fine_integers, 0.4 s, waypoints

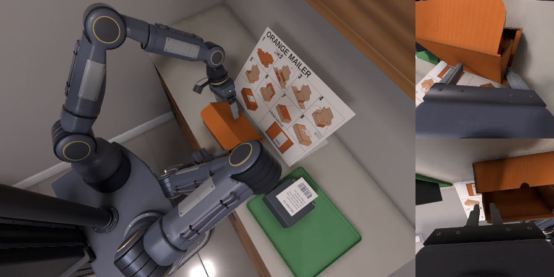R 423 -92 103, 95 -10 -28, 11 99 3, 24. L 541 50 101, -4 -43 -90, 9 90 -43, 100. Base. Camera 231 -288 865, 21 35 -91, 78 -62 -6
42282,-9222,10272,1251,18525,-544,2373,54062,5038,10070,-1472,-30387,6911,9974,0,0,0

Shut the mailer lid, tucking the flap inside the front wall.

40152,-2712,14288,2159,20906,-511,3973,53946,4870,9514,-1632,-30514,6542,9996,0,-3,-4
